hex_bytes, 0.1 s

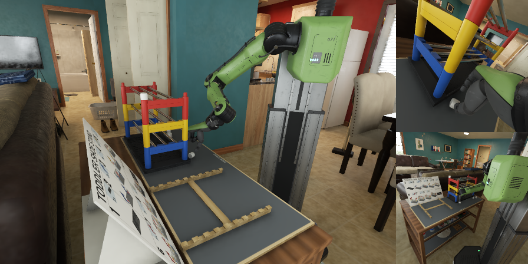R -20 382 850, -21 98 -3, -84 -16 51, 20, tips 15 22 125, 15 72 126, 6 44 74, -10 40 66. Base. Camera 441, 1 34 94, 100 -3 0

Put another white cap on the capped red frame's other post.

7F8805804800800800C888008008008008008008008008008008008007FD8007FD
